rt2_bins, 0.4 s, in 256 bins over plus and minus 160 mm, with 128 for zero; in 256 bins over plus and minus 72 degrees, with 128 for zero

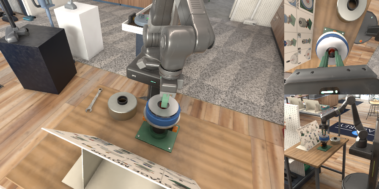R 480 207 200, 0 0 -100, -95 -32 0, 21. Base. Camera 884 291 614, -67 -28 -69, -42 91 4

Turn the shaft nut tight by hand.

0 127 128 128 128 128 217 207 128 128 128
